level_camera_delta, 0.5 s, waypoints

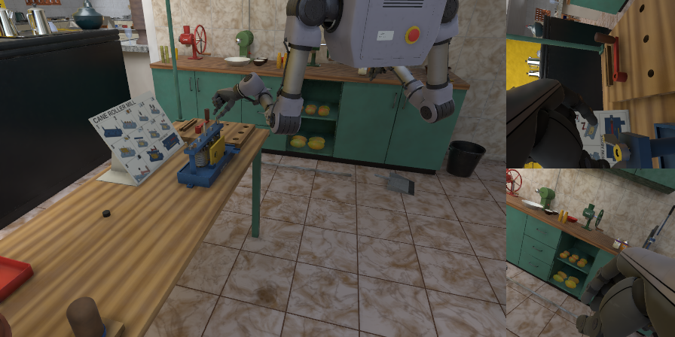R 586 324 1547, -23 92 33, 18 -29 94, 14, tips 15 32 124, 22 61 125, 5 61 125, -11 40 66, -27 38 60. L -161 450 1336, -62 73 -29, 48 6 -87, 28, tips 15 -17 124, 23 -77 125, 5 -43 74, -11 -40 66, -27 -38 59. Base. Camera 645, 0 48 88, 100 -1 0

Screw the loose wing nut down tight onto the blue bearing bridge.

R500500500t500500500i500500500r500500500l500500499 L495498481536481450507t500504500i500497500m500500499r500500500l500500500 B500500500
